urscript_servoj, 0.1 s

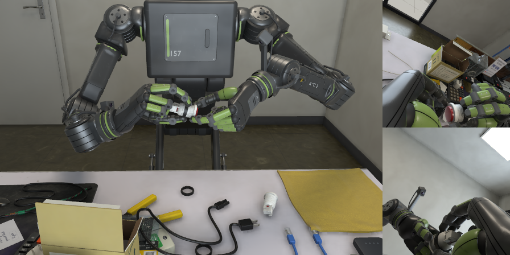R joints 33 22 -24 84 -40 59 107, 496 -27 242, 0 97 -22, 18 22 96, 27, tips 15 26 124, 23 68 125, 6 69 125, -10 41 64, -21 40 58. L joints 50 39 -47 111 69 -45 88, 499 2 235, -11 -95 -28, -96 4 26, 15, tips 17 -25 124, 16 -66 125, 7 -45 63, -10 -43 56, -22 -42 51. Torso joints 356. Camera 1144 -31 499, -91 3 -42, 3 100 1
servoj([0.5819, 0.3836, -0.4197, 1.4612, -0.6991, 1.0268, 1.8680]) # right
rq_move(183) # right
set_thumb([0.015, 0.026, 0.124]) # right
set_index([0.023, 0.068, 0.125]) # right
set_middle([0.006, 0.069, 0.125]) # right
set_ring([-0.010, 0.041, 0.064]) # right
set_little([-0.021, 0.040, 0.058]) # right
servoj([0.8666, 0.6890, -0.8240, 1.9383, 1.2079, -0.7801, 1.5430]) # left
rq_move(214) # left
set_thumb([0.017, -0.025, 0.124]) # left
set_index([0.016, -0.066, 0.125]) # left
set_middle([0.007, -0.045, 0.063]) # left
set_ring([-0.010, -0.043, 0.056]) # left
set_little([-0.022, -0.042, 0.051]) # left
set_torso([0.356])

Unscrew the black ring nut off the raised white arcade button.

servoj([0.7203, 0.2890, -0.3799, 1.2340, -0.7307, 1.4074, 1.4921]) # right
rq_move(225) # right
set_thumb([0.017, 0.048, 0.117]) # right
set_index([0.022, 0.060, 0.123]) # right
set_middle([0.006, 0.057, 0.121]) # right
set_ring([-0.010, 0.041, 0.061]) # right
set_little([-0.020, 0.039, 0.056]) # right
servoj([1.0173, 0.6135, -0.8463, 1.6986, 1.6198, -1.0882, 1.5560]) # left
rq_move(254) # left
set_thumb([0.019, -0.050, 0.116]) # left
set_index([0.019, -0.043, 0.117]) # left
set_ring([-0.011, -0.043, 0.056]) # left
set_torso([0.354])
